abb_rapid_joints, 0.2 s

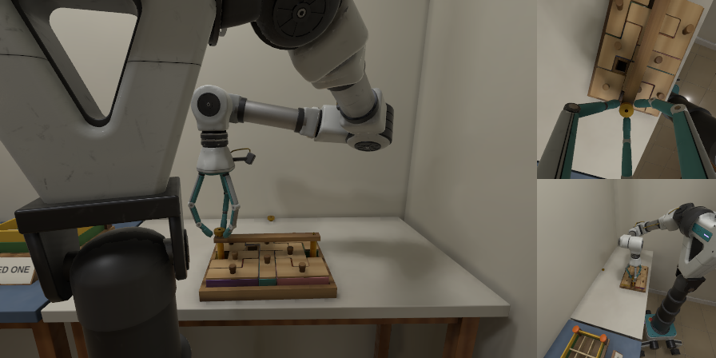R joints 46 51 -63 132 -116 100 101, 295 -142 113, 0 0 -100, -88 48 0, 32, tips 0 -21 199, 19 12 199, -19 12 200. Torso joints 499. Base. Camera -301 -80 382, 93 -29 -24, -30 -95 -1
MoveAbsJ [45.9,51.3,-62.7,132.3,-116.1,100.4,100.5], vmax, fine, tool0;
g_MoveTo 31.6;
Set_thumb [0.0,-21.1,199.2];
Set_index [18.9,12.2,199.0];
Set_middle [-19.5,12.1,199.9];
Set_torso [498.6];
Set_base [0.0,0.0,0.0];

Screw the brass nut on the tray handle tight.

MoveAbsJ [49.5,52.1,-66.8,132.1,-114.8,98.0,69.2], vmax, fine, tool0;
g_MoveTo 32.3;
Set_thumb [0.0,-22.5,199.2];
Set_index [19.3,12.2,198.9];
Set_middle [-19.6,12.2,199.8];
Set_base [0.0,-0.1,0.0];
